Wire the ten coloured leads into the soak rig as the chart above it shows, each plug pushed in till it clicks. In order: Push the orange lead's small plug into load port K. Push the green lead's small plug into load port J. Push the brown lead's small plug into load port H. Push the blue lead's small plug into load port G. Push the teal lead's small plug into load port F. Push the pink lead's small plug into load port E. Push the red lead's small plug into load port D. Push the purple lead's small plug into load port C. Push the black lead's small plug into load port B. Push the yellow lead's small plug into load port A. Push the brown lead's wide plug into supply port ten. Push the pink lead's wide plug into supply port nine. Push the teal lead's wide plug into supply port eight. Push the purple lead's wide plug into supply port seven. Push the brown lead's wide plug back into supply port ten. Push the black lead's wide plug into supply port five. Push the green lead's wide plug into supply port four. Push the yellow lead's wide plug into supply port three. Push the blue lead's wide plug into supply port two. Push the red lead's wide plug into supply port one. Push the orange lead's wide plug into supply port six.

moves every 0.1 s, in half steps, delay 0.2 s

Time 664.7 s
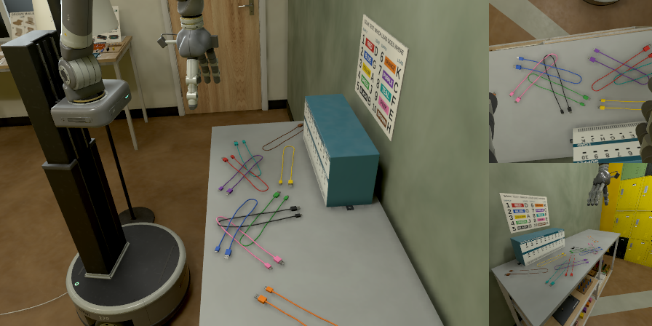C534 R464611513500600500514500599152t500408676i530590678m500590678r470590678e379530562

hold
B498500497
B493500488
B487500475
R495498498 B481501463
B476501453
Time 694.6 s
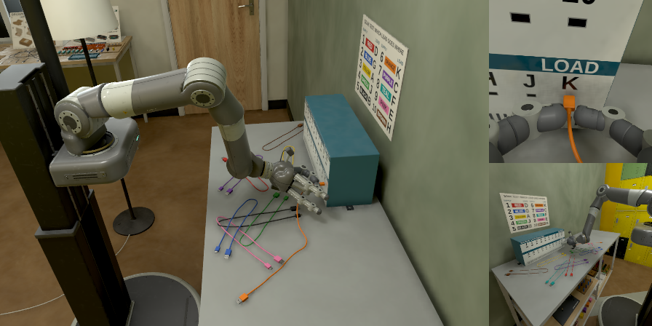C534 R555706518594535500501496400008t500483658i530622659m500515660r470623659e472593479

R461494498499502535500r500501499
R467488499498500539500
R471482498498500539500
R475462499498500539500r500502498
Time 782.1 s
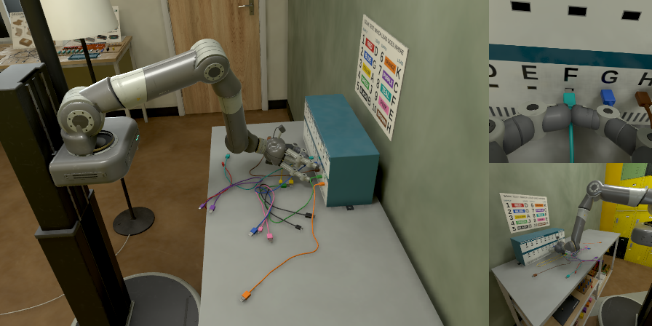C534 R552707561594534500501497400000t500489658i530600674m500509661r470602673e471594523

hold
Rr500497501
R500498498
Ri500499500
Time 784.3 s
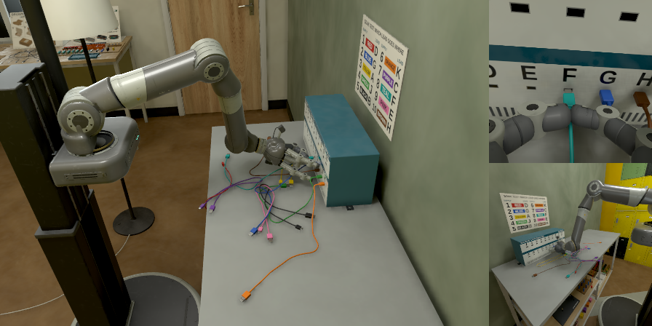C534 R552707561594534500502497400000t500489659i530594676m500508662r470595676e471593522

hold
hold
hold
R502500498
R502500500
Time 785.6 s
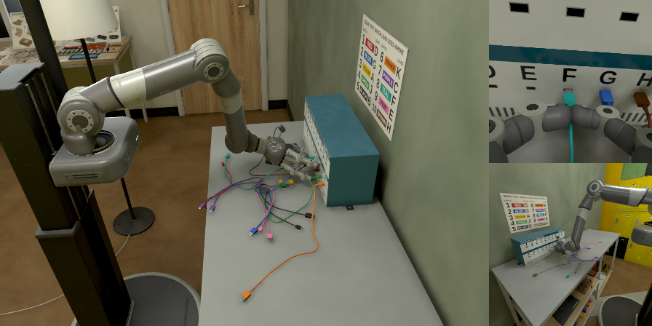C534 R552707561594534500501497400000t500489659i530594676m500509661r470595676e471594522

R508496500t500508495m500487492
R509494502t500507496m500488493
Rm500489494
R509494502t500506497m500490495
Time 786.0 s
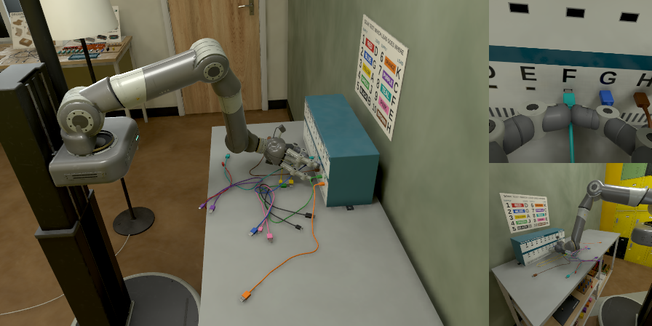C534 R552707561594534500501497400000t500489658i530594676m500509661r470595676e471593522

R509494502t500505497m500491495
R509494502
R509496502m500492495
hold
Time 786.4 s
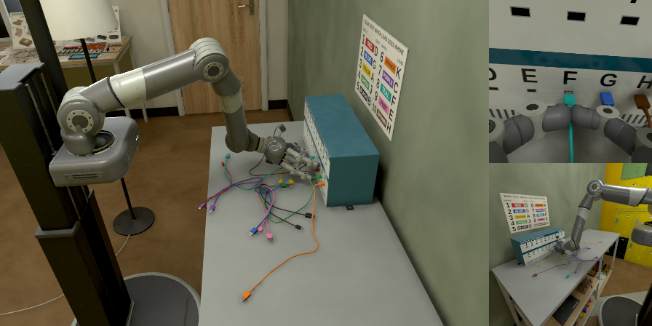C534 R552706561594534500501497400000t500489658i530594676m500509661r470595676e471593522

Ri500501499m500492496r500501499
Ri500502499r500502499
Ri500503499
Rt500504498i500503499r500502499
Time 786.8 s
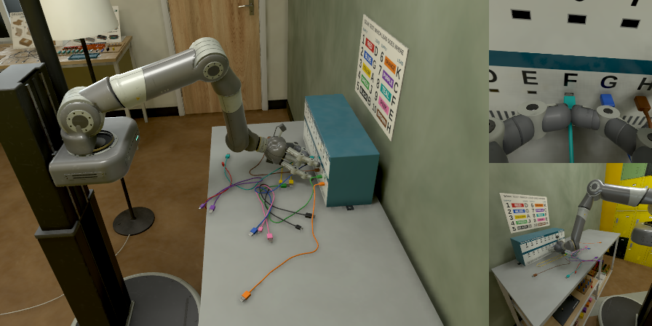C534 R553706561594534500501497400000t500489658i530594676m500509661r470595676e471593522

Rr500502499
hold
Ri500501499
Rr500501500
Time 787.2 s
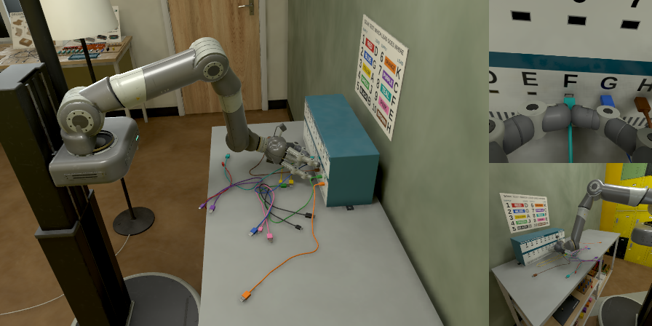C534 R553706561594534500501497400000t500489658i530598675m500509661r470597675e471593522

Ri500502499m500493497
R508500500i500503499r500502499
R510500500i500504498m500494497r500503498
R512498499i500504498r500505497
R516498499i500504498r500505497
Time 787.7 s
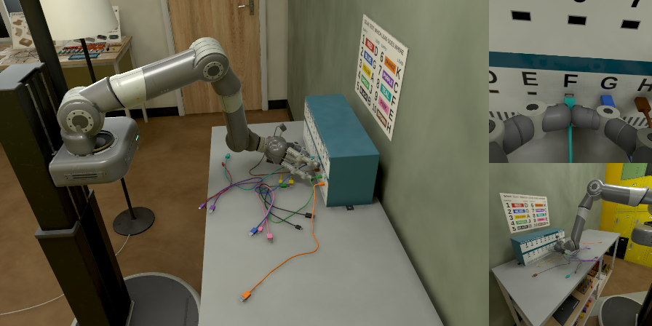C534 R553706561594534500501497400000t500489658i530600674m500509661r470599674e471593522

R518498498t500503499i500504498r500505498
R518498498i500504498r500504498
R520500498i500504498
R522500497i500503498m500494498r500502499
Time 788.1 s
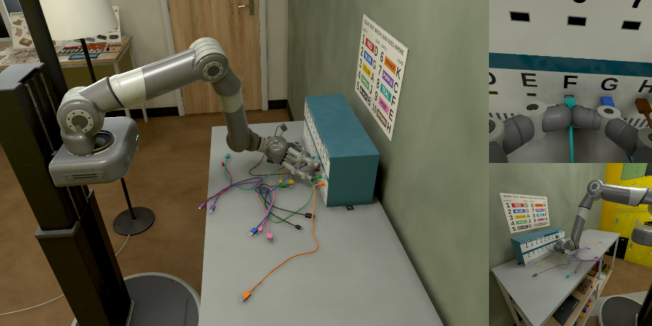C534 R553706561594534501502497400000t500489658i530605671m500509660r470605671e471593522

Rr500502499
Ri500501499
Rr500501499
Ri500501499
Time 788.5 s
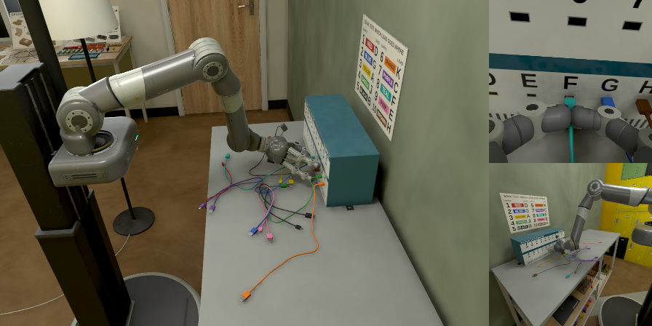C534 R554706561594535501502497400000t500489657i530608669m500509660r470609669e471593522

hold
R520502496
R518506496
R520506498
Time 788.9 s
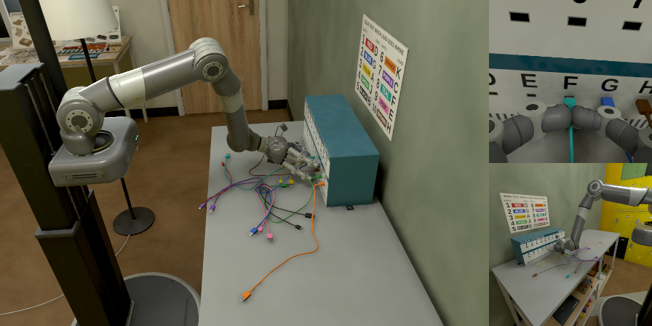C534 R554706561594534501502497400000t500489657i530609668m500509660r470610668e471593522

R523504501
R524504499
R524504497
R526504496
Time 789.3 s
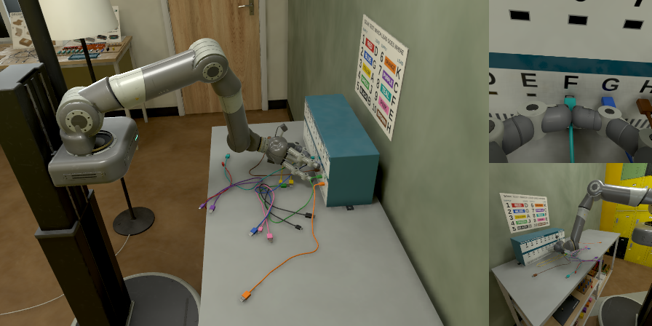C534 R554706561594534501502497400000t500489657i530609668m500510659r470610668e471594522

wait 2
R524504497
R522504497
R524506499
R526510498
R526508498
R528504498
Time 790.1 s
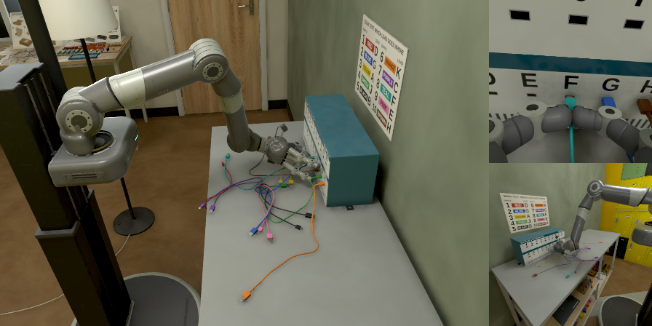C534 R554706561594534501502497400000t500489657i530609668m500510659r470610668e471594522

hold
R528506498
hold
hold
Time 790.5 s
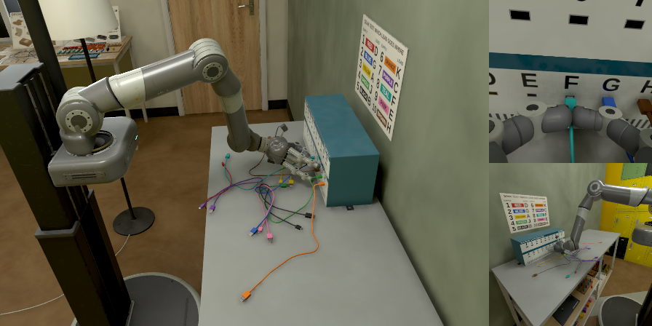C534 R554706561594534501502497400000t500489656i530609668m500510659r470610668e471594522

R526502496
hold
hold
hold
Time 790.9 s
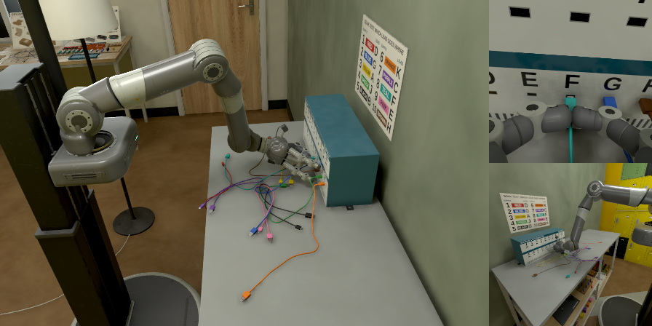C534 R554707562594535500502497400000t500489657i530609668m500510659r470610668e471594523

hold
R503500495500500508500
R480500494500502520500t500504499m500491498r500499501
R460500494500502531500t500506498i500494504m500490496r500494504
R446494495499500535500t500506497i500492504r500492505
R449492499498500537500i500492505r500492505
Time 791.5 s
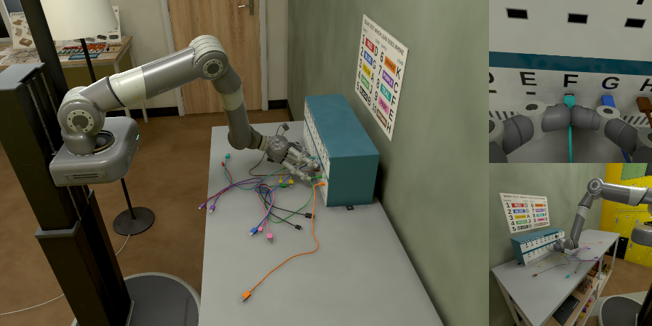C534 R553707561591541500501497400000t500488658i530609668m500508661r470610668e470590521

R465482499498502537500t500506496i500492504m500492495r500494503
R473462500500502539500i500493504r500495502
R475438499500500539500r500496502
R476416501500500531500t500506497r500496502e446412485
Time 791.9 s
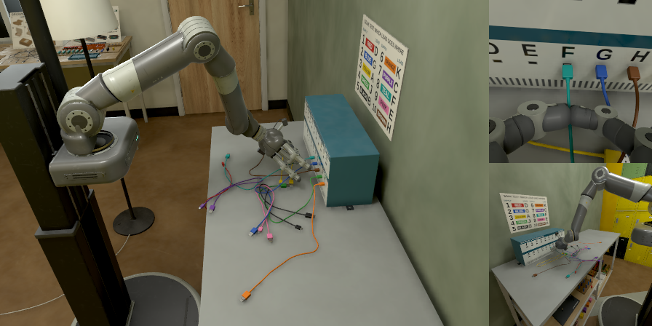C534 R543705560577564498501496400000t500489659i530601673m500507661r470601673e465575519

R477406505501502522500e446422485
R473422506499512516500
R469446509500522508500t500503498i500498501m500497498r500497501
R466474513501530504500t500502498i500506497m500498498r500505497
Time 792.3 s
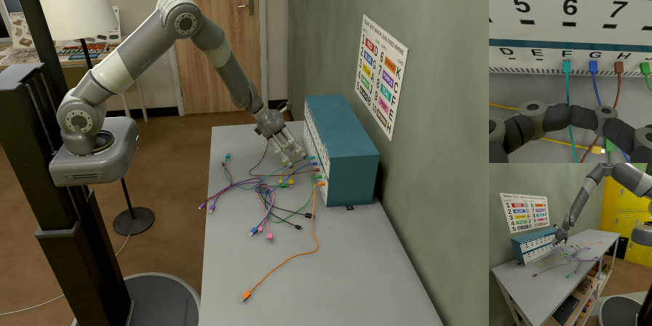C534 R537689560561579498501497400000t500489658i530596676m500507660r470596676e454557515

R468492513501536504500i500510495r500510495
R470500513499538504500t500501498i500511494r500512494
R472504512498538502500i500508495r500509495
R472508512500538502500i500506497r500505497
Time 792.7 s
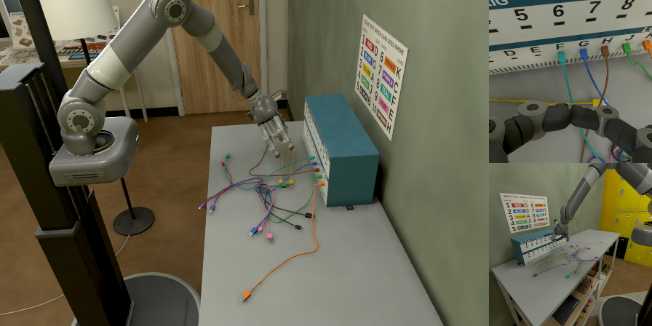C534 R530682562556582487480498402000t500489658i530600674m500508660r470600674e448552520

R472510512500538502500i500504498m500498499r500503498
R472514510500538502500i500502499
R473522510500536502500i500501499r500502499
R476540511500536502500
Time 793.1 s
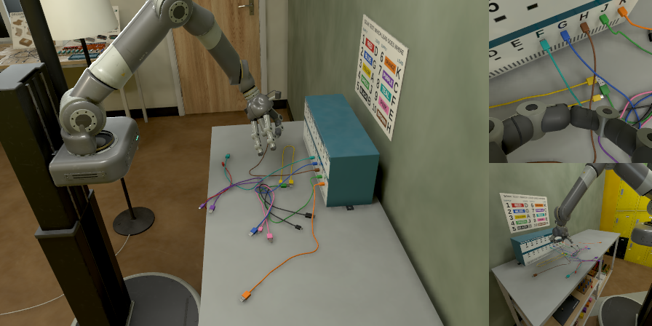C534 R523683564549583472453498412000t500488658i530610669m500508660r470608669e448555529

R475560509500534502500i500500499
R485580505500524500500t500501499
R494592501500510500500
R498592498
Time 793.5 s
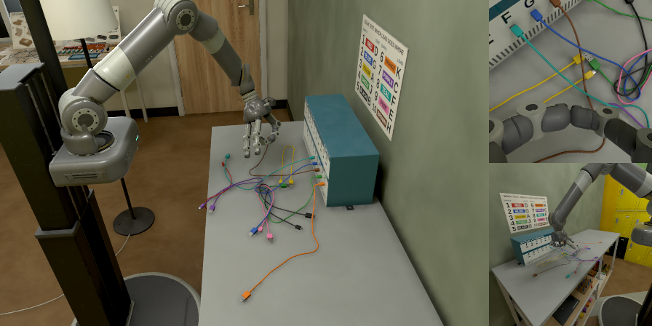C534 R517692566538584461430498428000t500488658i530610668m500508660r470611668e451563537

R498580500502500500500
R495566505
R491554508
R491540508
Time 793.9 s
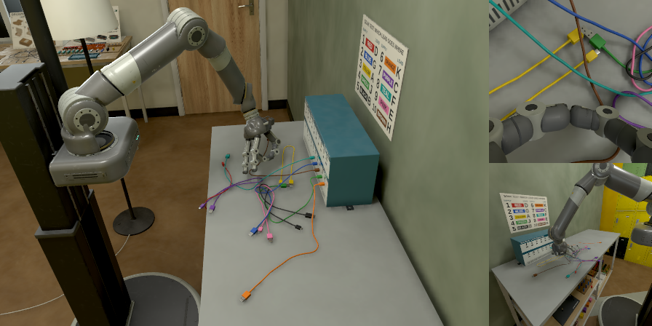C534 R516712566536584459427498432000t500488658i530610668m500508660r470611668e456577544

R493528508t500502499i500501500r500501499
R491524504t500500499i500504498m500500499r500501499
R490520502t500496500i500508495m500505500r500505497
Rt500493500i500512491m500509500r500505496
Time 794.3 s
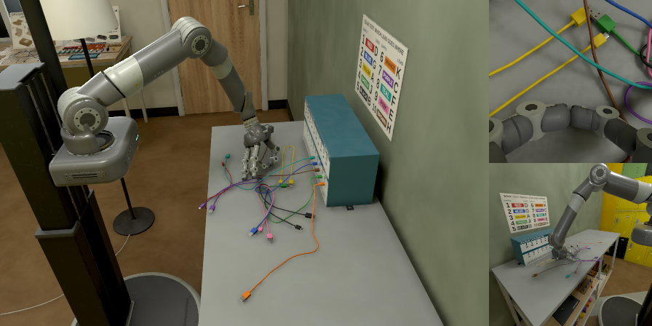C534 R516720568535584458427496431000t500488658i530610667m500508660r470613666e457584547

Rt500493500i500511491r500509493
Rr500506495
Rt500498500r500507494
Ri500501499r500504496
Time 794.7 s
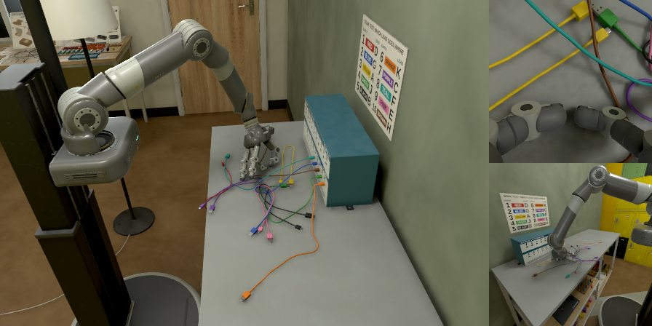C534 R515721568533584458428494431009t500483658i530622659m500515660r470620661e458585547

Rr500504496
Rr500502498
Rr500499500
R497494503r500498502
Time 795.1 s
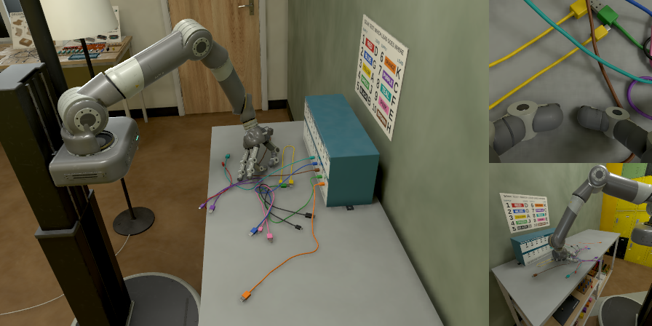C534 R515722568535584459427496432013t500480657i530625657m500517660r470628654e457585547

R495484505503502497500
R495478505512502508500r500499501
R493478506523500522500r500497502
R491482508530500526500r500498502
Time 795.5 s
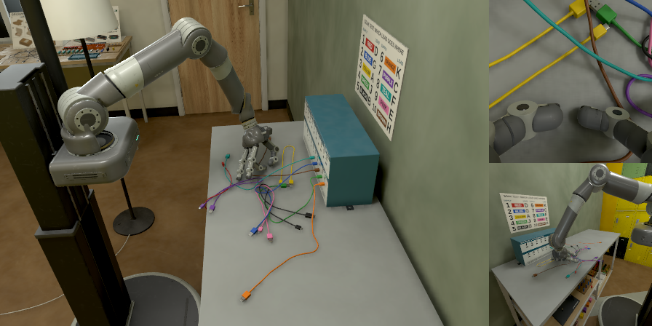C534 R514720569535584459427498432013t500480658i530625657m500517660r470628654e456583547

R488488513530502526500
R490492512520500518500
hold
hold
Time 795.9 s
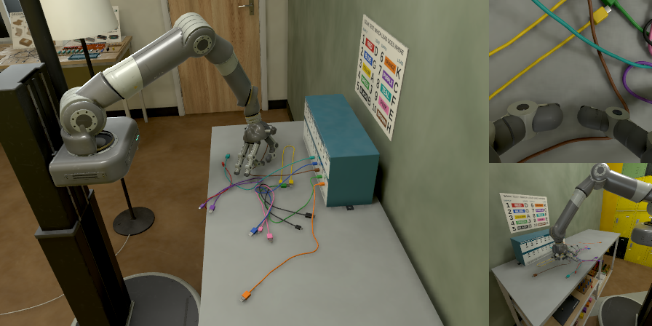C534 R511717571519595476426498432013t500480658i530625657m500517660r470626656e462578532

hold
R500476500498498498500
R504452499495494495500
R512436499492488490500e479462498
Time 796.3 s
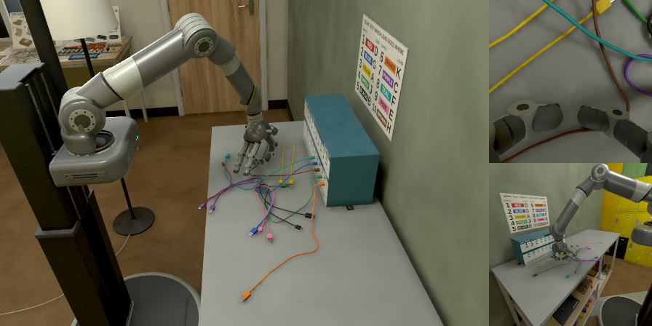C534 R511717572517596480427498432013t500480658i530625657m500517660r470625657e463578530

R522436495487482486500
R531450491482478483500
R538466488481478479500
R539476490483476477500
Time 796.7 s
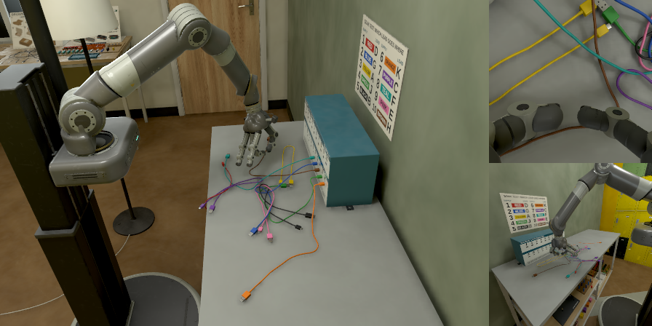C534 R514704572525594476433499425013t500480658i530625657m500517660r470625657e459570529

R538482488483476477500
R538486488485476477500
R536488488486476474500
R534490487488476474500
